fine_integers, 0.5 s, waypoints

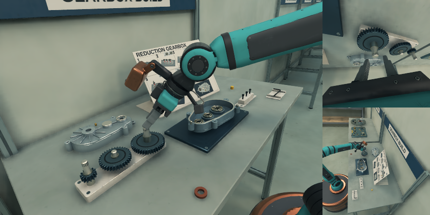R 551 298 109, 55 33 -76, -52 86 0, 39. Camera 181 633 382, 62 -66 -42, -75 -65 -8
55132,29839,10885,-6596,23634,2420,3872

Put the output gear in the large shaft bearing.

55769,30152,9140,-6569,23629,2460,4172
